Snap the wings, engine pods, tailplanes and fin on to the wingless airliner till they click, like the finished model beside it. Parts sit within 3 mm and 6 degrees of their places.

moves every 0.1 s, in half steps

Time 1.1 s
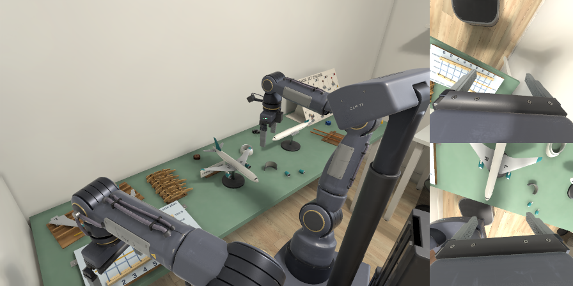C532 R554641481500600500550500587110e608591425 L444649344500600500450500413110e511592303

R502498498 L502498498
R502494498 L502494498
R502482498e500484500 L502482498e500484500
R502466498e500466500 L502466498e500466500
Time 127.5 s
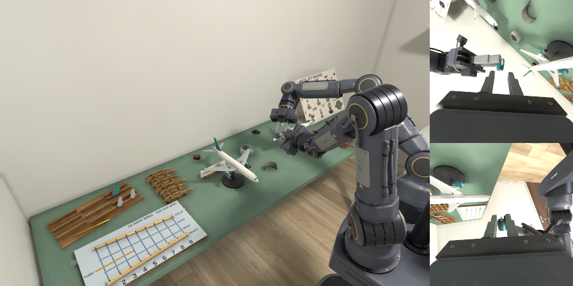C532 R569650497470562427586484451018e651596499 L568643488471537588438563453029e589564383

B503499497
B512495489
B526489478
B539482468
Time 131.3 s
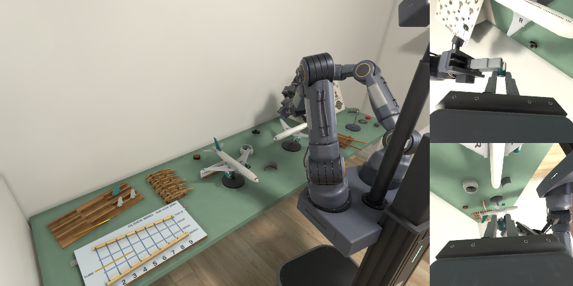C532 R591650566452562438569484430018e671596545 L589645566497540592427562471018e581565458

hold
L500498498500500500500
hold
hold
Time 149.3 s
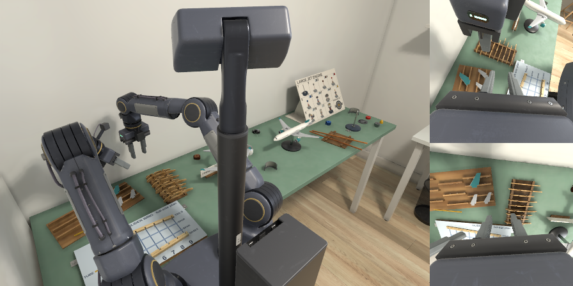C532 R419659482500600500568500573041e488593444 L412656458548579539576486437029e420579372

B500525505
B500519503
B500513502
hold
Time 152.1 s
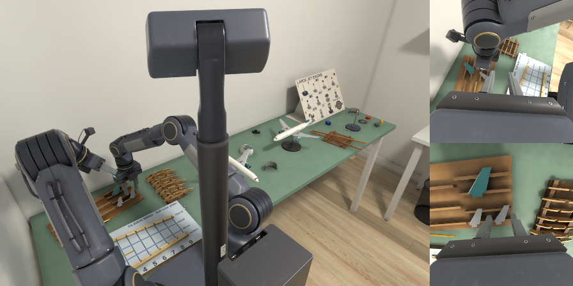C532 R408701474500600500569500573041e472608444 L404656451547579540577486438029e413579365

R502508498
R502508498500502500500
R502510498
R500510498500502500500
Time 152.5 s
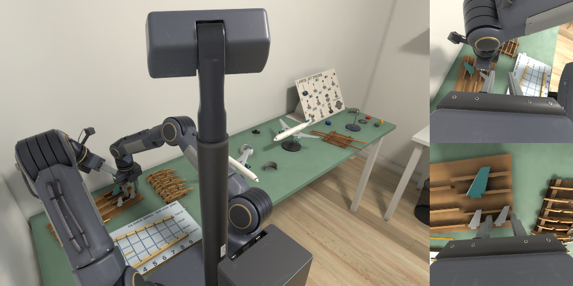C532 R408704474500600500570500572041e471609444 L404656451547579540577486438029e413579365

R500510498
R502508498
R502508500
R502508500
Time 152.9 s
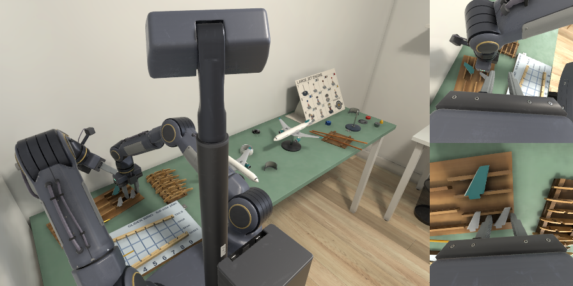C532 R408706474500600500570500571041e471610444 L404656451547579540577486438029e413579365

R502508498
R502504498
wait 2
R500498498500500500475
hold
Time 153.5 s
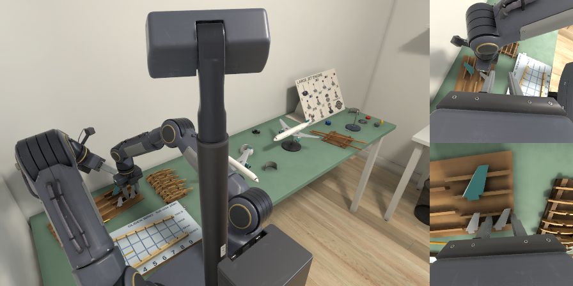C532 R408707474500600500570500571041e470611444 L404656451547579540577486438029e413579365

hold
hold
hold
hold
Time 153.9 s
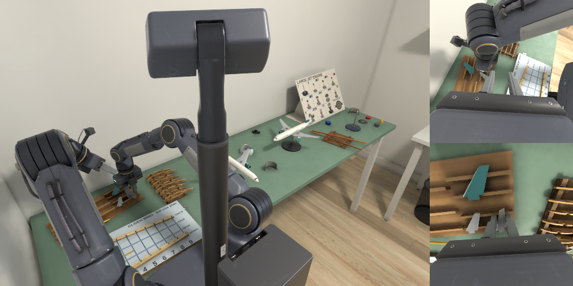C532 R408707474500600500570500571020e470611444 L404656451547579540577486438029e413579365

hold
hold
R502494498 L498498500502498500526
R502488498 L492498501504496502500
R502478498 L487498505506490505500
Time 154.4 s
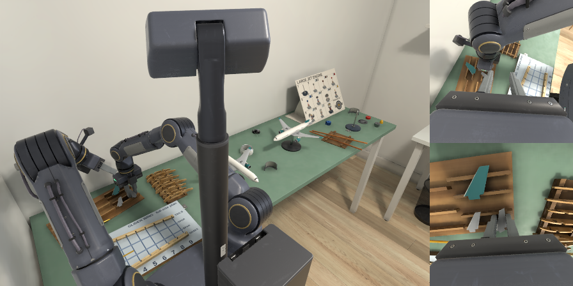C532 R408706474500600500570500571020e471610444 L403656452545579542578487439043e413578365

R502466498 L485498511509486507500
R500448502500500502500 L486496519513482507500
R500434504502502502500 L492496521516482506500
R497418510504504502500 L498496522514484505500
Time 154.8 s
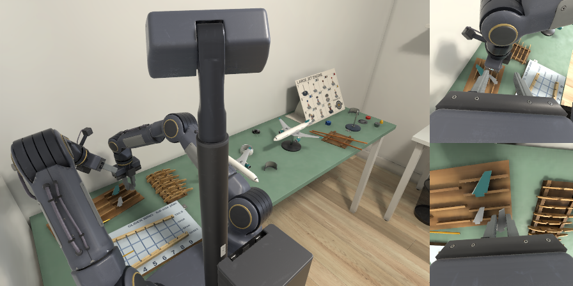C532 R408694474499600501571500571020e473605442 L400655456536576554586496449055e414577363

R494408516504504504500 L504496517510488505500
R492396523503504506500 L507496511506492503500
R489392527503506506500
R489400531501508506500
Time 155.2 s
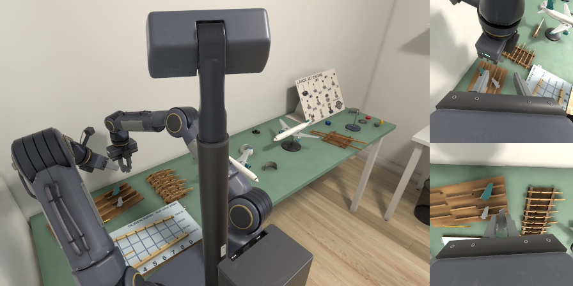C532 R405672480495600504574501568020e476599440 L401655458532574559588499453055e415576362

R489414533502510504500
R489434529500508504500
R492454519500506502500
R497474512
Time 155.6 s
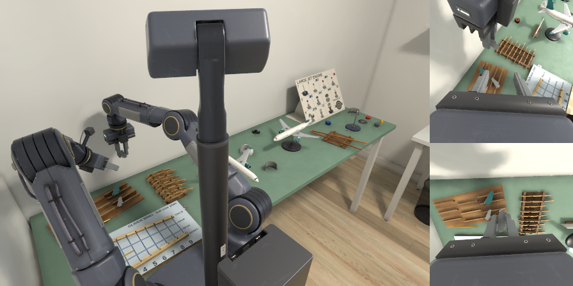C532 R403660485493600504577503564020e474601440 L401655458532574559588499453055e415576362

hold
hold
hold
hold
R502498498500500502500
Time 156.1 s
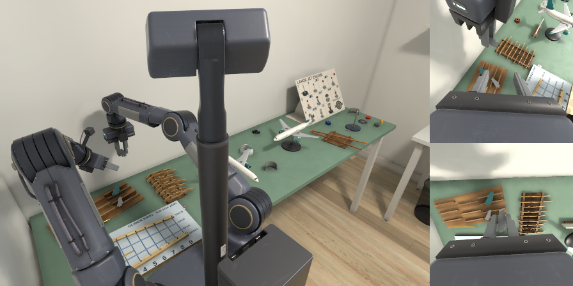C532 R403659486493600504577503564020e473602440 L401655458532574559588499453055e415576362

B500497499
B500491497
B501484495
B501478493
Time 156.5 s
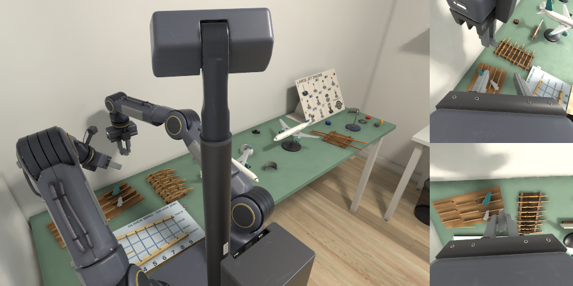C532 R406659488492600504578503563020e477602443 L404655461533574558588499452055e418576365

B501472491
B501466488
B502461486
B502456485
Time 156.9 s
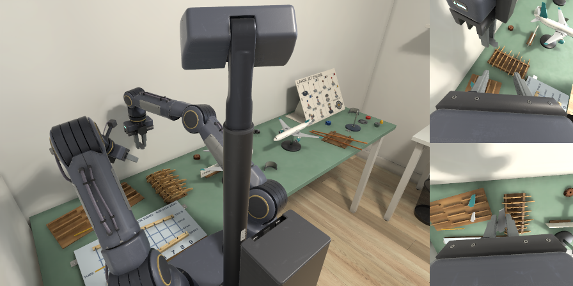C532 R422659501492600504580504560020e491602453 L419655473535574557586499449055e429576376

B502450484
R504500498 B501445482
B501441480
B502438478
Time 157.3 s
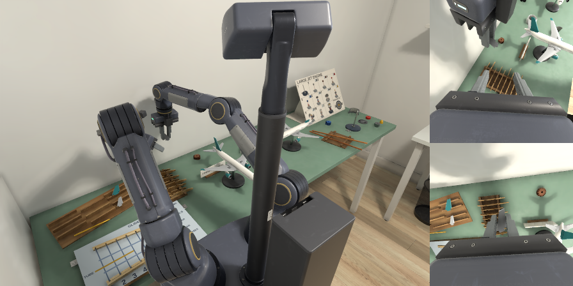C532 R448660519493600504583504556020e514602467 L443655492537574555583499445055e448576394

B502433477
B502431477
B502428476
B502428475
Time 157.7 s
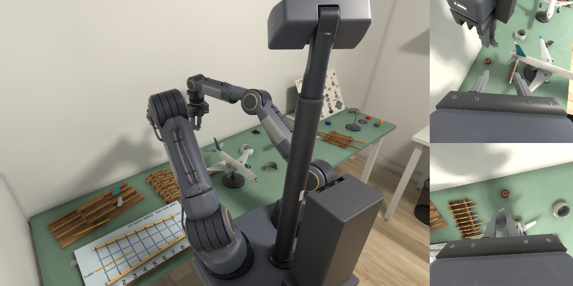C532 R482659541493600505586504550020e544602485 L476655514541574553579499439055e474576416

B502425474
B501426475
B501424474
B502427475
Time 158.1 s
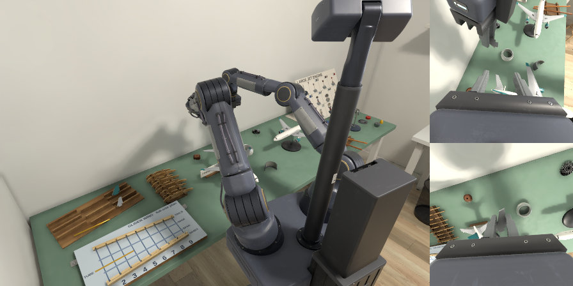C532 R522660562493600505590504543020e580602501 L513655536545575549574499433055e504576438

B502427475
B502429476
B502430477
B502434478
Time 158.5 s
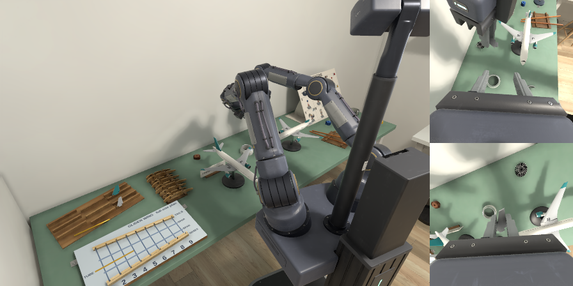C532 R561659579494600506593504537020e614602514 L551655553548575546569499428055e534576457

B502437478
B502439479
B502445481
B501449483
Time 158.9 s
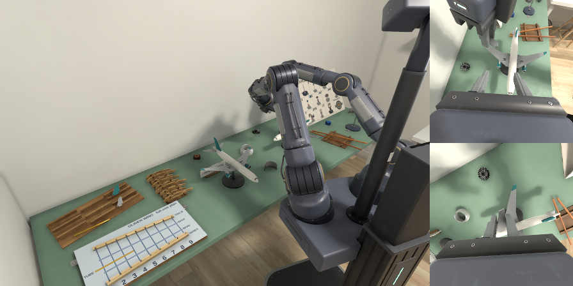C532 R595660591494600506595504531020e644602523 L583655567551575543565499424055e561576471

B501454485
B501459486
B501465488
B501471490
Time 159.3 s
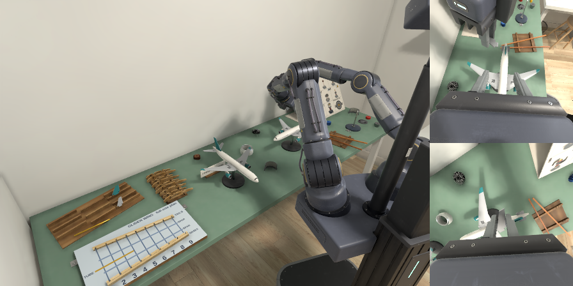C532 R619659598494600507596504527020e665602528 L606655574553575541561499421055e580576480

B501477492
B501483494
B501489496
hold
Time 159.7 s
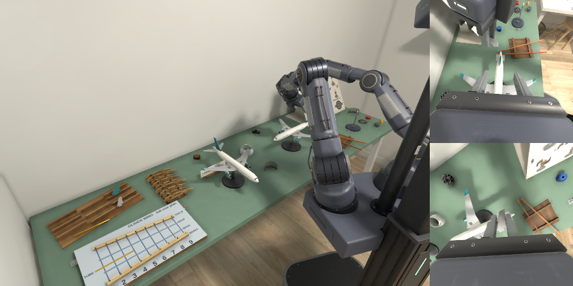C532 R630659601494600507597504525020e674602531 L616655577554575540560499420055e588576484

hold
hold
R500508500 L500512498
R501522506 L502528498
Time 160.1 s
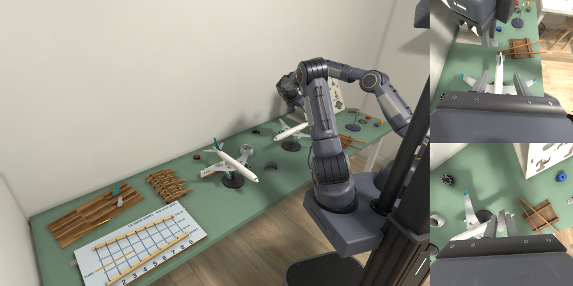C532 R629660601495600507597504525020e674602531 L616656577554574540560499420055e588576484

R498544516500502500500 L502552500
R496558522 L500570500
R494566521498504500500 L500580502
R494564521 L500578500500498500500
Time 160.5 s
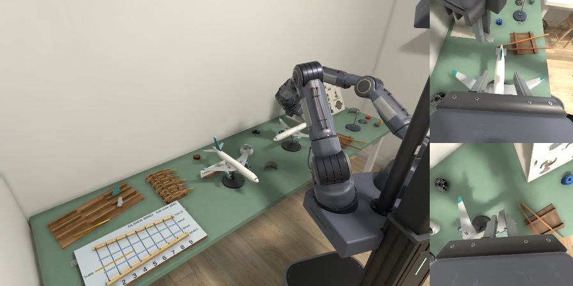C532 R628671606495600506597504524020e671611535 L616670578554574539560499420055e586581490

R496550516 L500558500
R499530508 L500536498
R500512502 L500516496
R502504498
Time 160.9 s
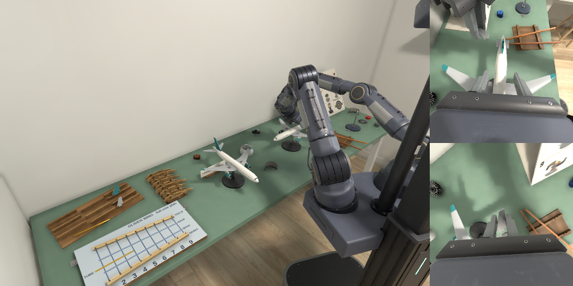C532 R628679609495600506597504523020e669618537 L616679578554574540560499420055e584585494

hold
hold
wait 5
R502498496
hold
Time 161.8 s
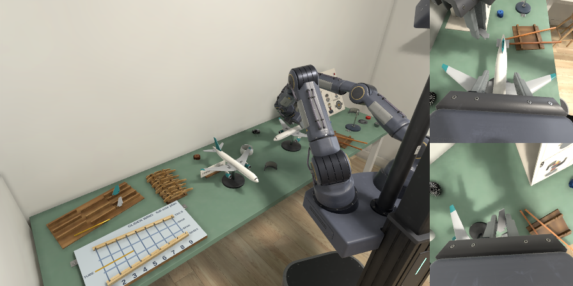C532 R628679609495600506597504523020e670618537 L616679578554574540561499420055e584585494

hold
L502500498
hold
R502500496500502500490 L502500498
R503504494 L504506502
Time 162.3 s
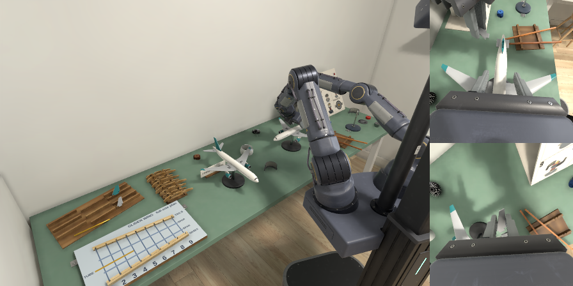C532 R628679609495600506597504522020e670618537 L616679578553574540561499420055e584585494

R503510490 L509516507
R503516488 L517528512502500502500
R503518486502500500500 L521532514
R505514486 L519526514
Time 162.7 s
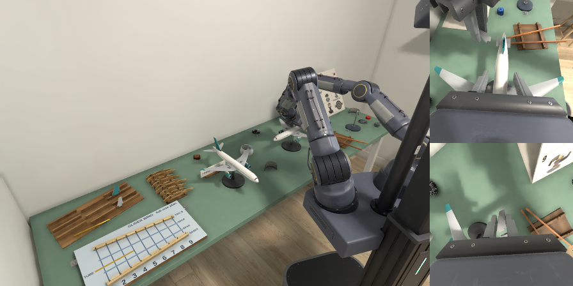C532 R628683607495600506597504522019e671615536 L619684580553575540560500420055e585588498

R507508487 L513518509
R507502491
R505500492
hold
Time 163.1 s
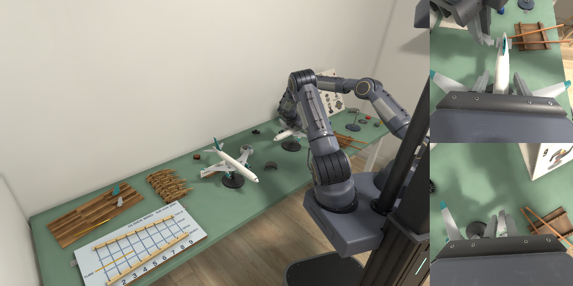C532 R629684605495600506597504522019e673612535 L620687582553575540561500420055e586590500

hold
R500498498
L502498498500500500460
L502498498500500500460
L500498498500500500460
hold
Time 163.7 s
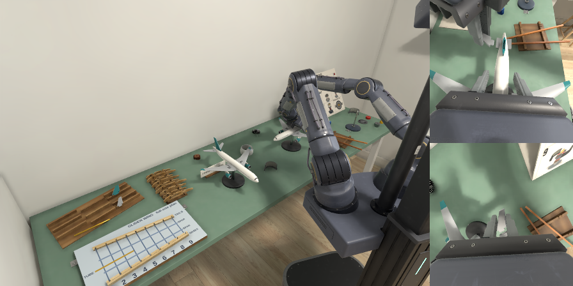C532 R629684605495600506597504522019e673612535 L621687582553575540561500420055e586590500

hold
L500498498500500500460
hold
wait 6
R502498496
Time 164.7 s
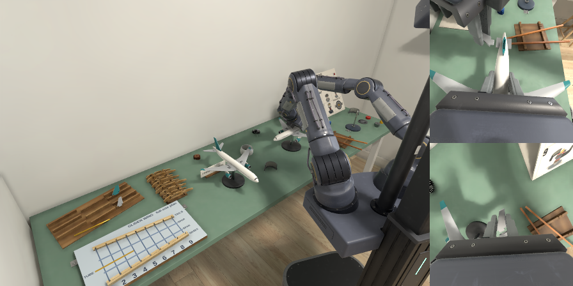C532 R629684605495600506597504522019e673612535 L621687582553575540561500420031e586590500

R503498494502498500500
R505498492
R505498492
R505498492
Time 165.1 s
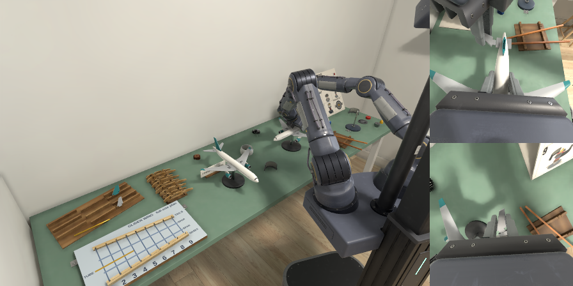C532 R630684604495600507597503523019e674609535 L621687582553575540561500420031e586590500

R505498494
R503498494
R503500494
R503498494
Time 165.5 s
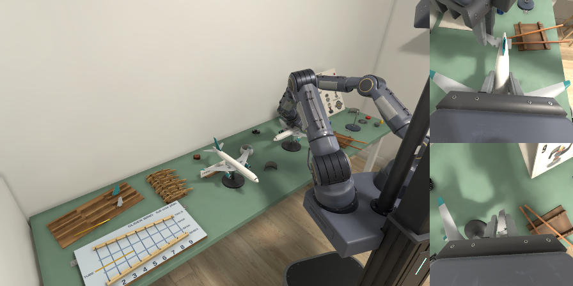C532 R631684604495600507597503523019e675608534 L621687582553575540560500420031e586590500

hold
hold
R503498494 L500500500500498500500
R503498492 L500500500500496500500
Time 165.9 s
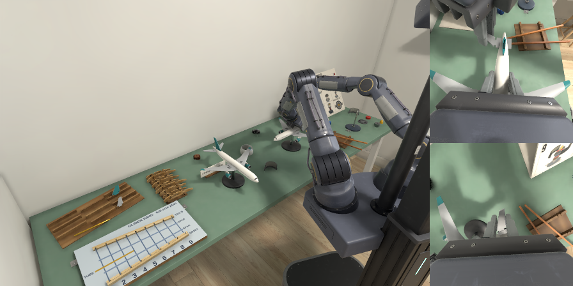C532 R631684603495600507597503523019e675608534 L620687582553575540561500421031e586590500

R505498490 L500498500500492500500
R505498488 L500498500500490500500
R505500488 L498500502500488500500
R505500488 L498500504500488500500
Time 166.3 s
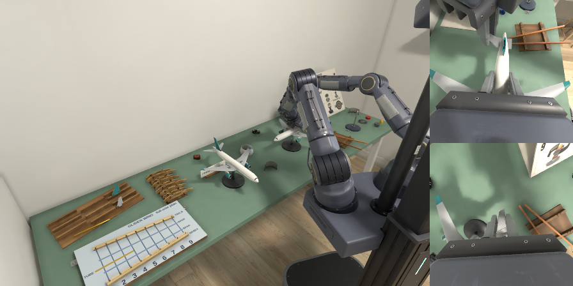C532 R631684603494599508597503523019e676606534 L621687582552575541562500422031e586589499

R503500490
R501500492 L496500504500494498500
R500500496 L498500502500498498500
R498500498 L498500502500500500500
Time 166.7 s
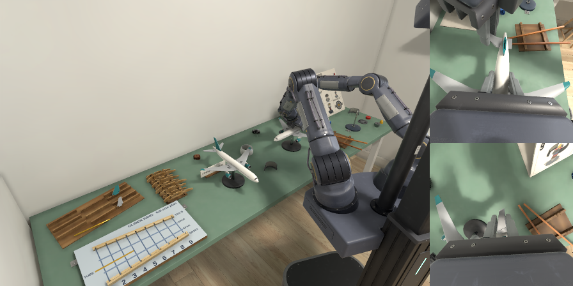C532 R632684603495600508597503523019e676606534 L621687582552575541562499422031e586590500

R498498500 L498500500502502500500
R496498500 L500498500502504500500
hold
L500500498
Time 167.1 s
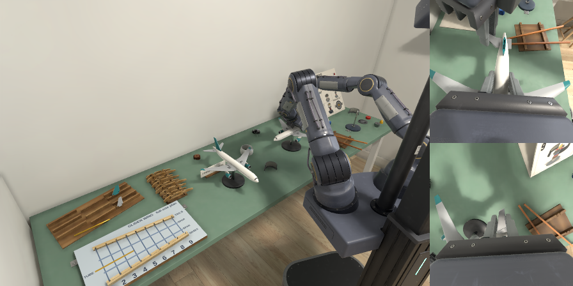C532 R631684603495600507597503523019e675608534 L621687582553574541561500421031e586590500

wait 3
R500498498
hold
R500498496
hold
R500498496500500500511 L500500498500502502524
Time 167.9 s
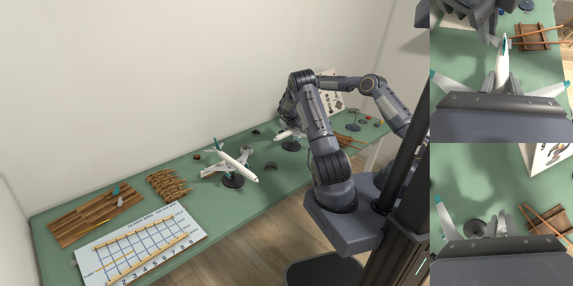C532 R631684603495600507597503523019e675607534 L621687582553574540561500421031e586590500

hold
hold
hold
hold
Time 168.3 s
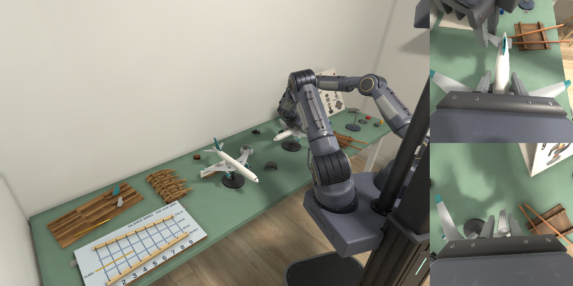C532 R631684603495600507597503523030e675607534 L620687582553575540560500420052e586590500

hold
R502496498 L500496498
R502490498 L497490494
R502482496 L489482489
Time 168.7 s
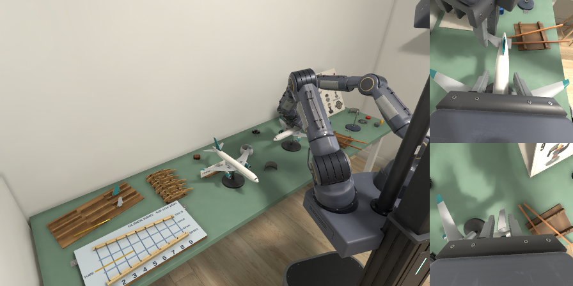C532 R631683603495600507597503523030e676607534 L620686581553575540560500420055e586590500

R501468490 L474468481504504504500
R500456484 L458458476505510511486
R495444469 L438446472508518523500
R491440453 L425442468511528533500
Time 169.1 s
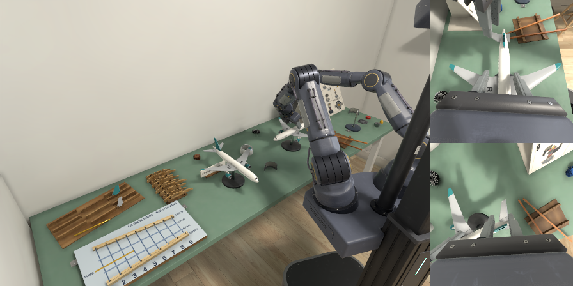C532 R631674598495600507597503523030e677601531 L609677577548579539552511415055e585583493

R485434432 L411438469514540544500
R482438420 L402442470513548550500
R482444420 L394448471511554551500
R485454432 L394460473507558549500
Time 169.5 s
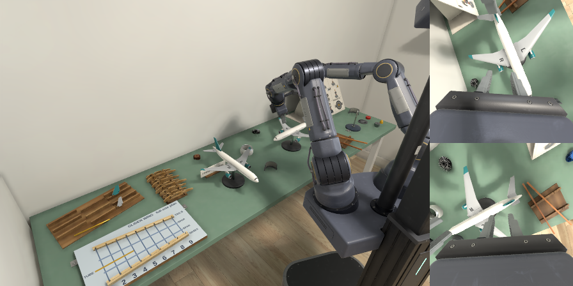C532 R627661582495600508597503523030e679587521 L588665570531589532510531405041e584576484

R487466450 L388472475502562544500
R491478467 L386482477498566540500
R498490484 L384490476494568536500
R501494494 L384494476493570531500
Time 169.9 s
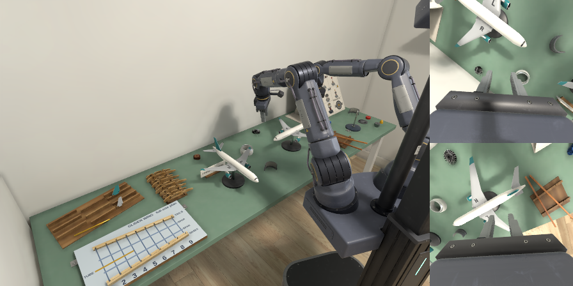C532 R625657577495600507597503523030e680583516 L563662566517597519457525413041e578578484

L384494476489572529500
L384492476487572527500
L394492477488566523500
L413494481488554517500
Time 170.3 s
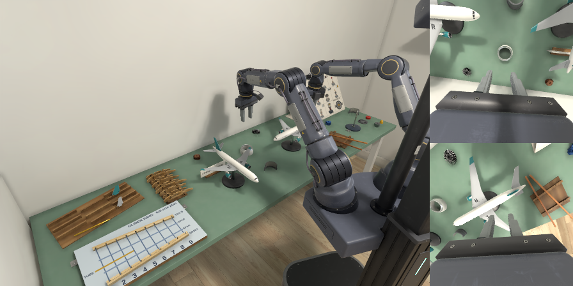C532 R625657577495600507597503523030e680583516 L539660561505600505418507444041e570585488

L439496486491540511500
L461496492493526507500
L482496496496512504500
L496498498498504502500
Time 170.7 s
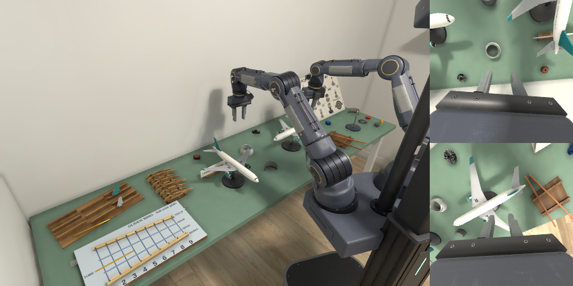C532 R625657577495600507597503523030e680583516 L532660560502600499409501458041e567589491

L502498498
hold
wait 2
L504498498
L506498501
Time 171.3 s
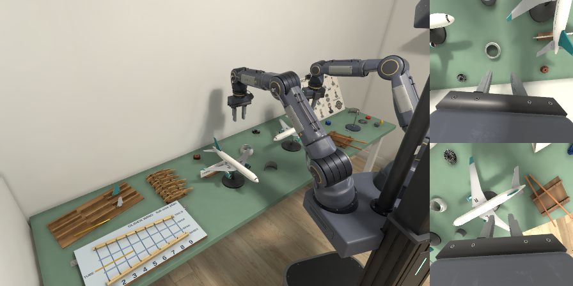C532 R625657577495600507597503523030e680583516 L532660560501600500409501458041e567589491

hold
L502498498
hold
hold
B500501501
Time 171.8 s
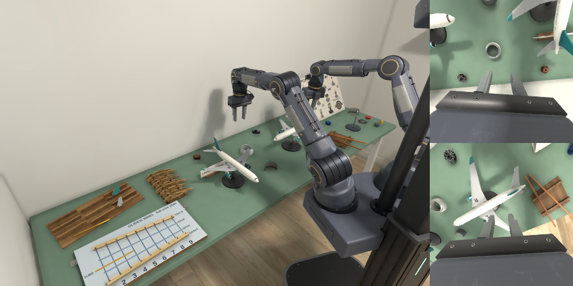C532 R625657577495600507597503523030e680583516 L532660560501600500409501458041e567589491

B500508504
B501518509
B501528514
B501536519
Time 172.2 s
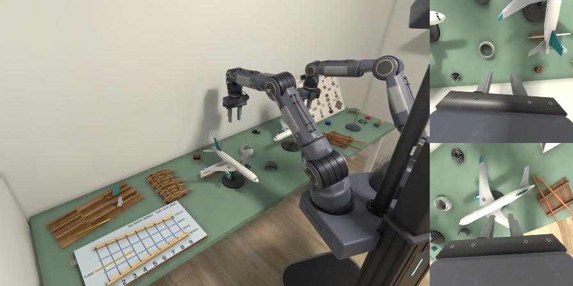C532 R615657575495600507597503525030e672583515 L523660556501600500410501456041e559589488

B501544523
B501552526
B501558529
B500564533
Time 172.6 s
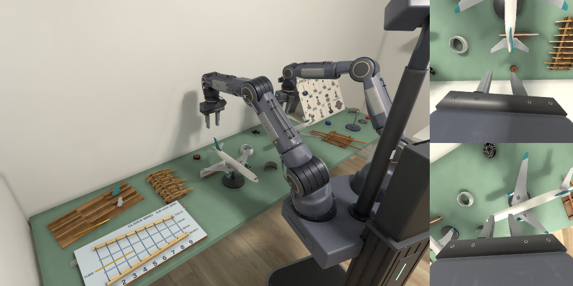C532 R584657566494600506594503533030e645583511 L494660540501600500414501449041e535589475

B500566534
B500569536
B501571537
B501569536
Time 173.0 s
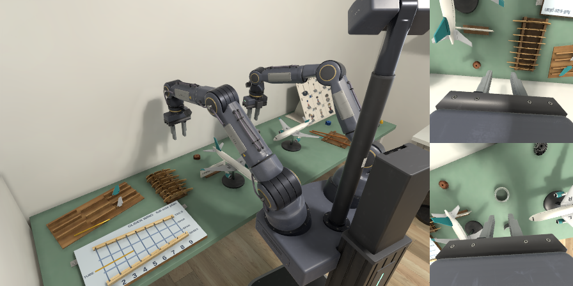C532 R542657550494600506590503543030e609583502 L455660515501600500420501440041e503589455

B501569536
B500566534
B500562532
B500556529
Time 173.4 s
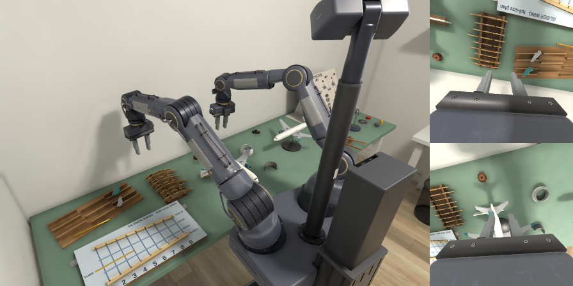C532 R504657531494600505586503551030e575583490 L420660487502600500426501433041e475589432

B501550526
B501542522
L506498503500500502500 B501534518
B501525513
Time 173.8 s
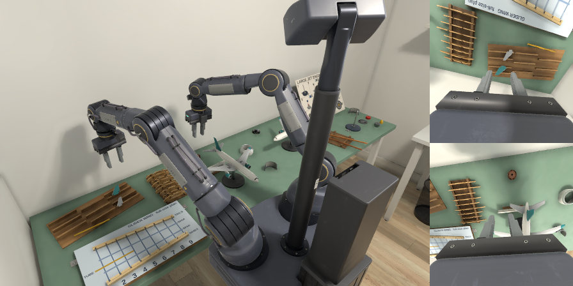C532 R479657516493600505582503557030e554583480 L399660467501600500431501428041e458589415

L504496498 B501516508
hold
hold
hold
